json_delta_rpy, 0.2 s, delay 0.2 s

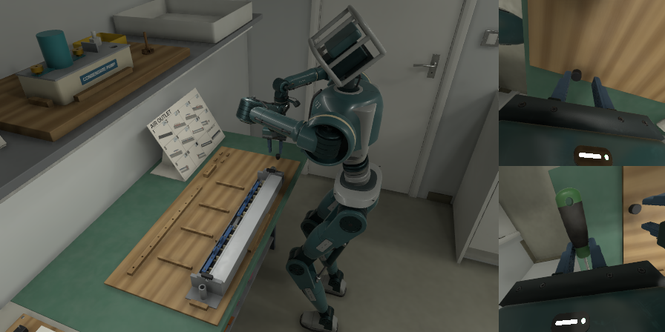R 353 -266 942, -6 0 -100, 1 100 0, 26. L 339 -121 886, -2 -2 -100, 100 7 -2, 40. Base. Camera -116 1262 1828, 32 -75 -58, -93 -37 -3

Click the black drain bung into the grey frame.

{"right": {"position": {"x": 0.4, "y": -2.7, "z": 0.3}, "grip": 0.00}, "left": {"position": {"x": -0.8, "y": -1.3, "z": -1.3}, "rotation": {"roll": 0.0, "pitch": 0.2, "yaw": -0.6}}}
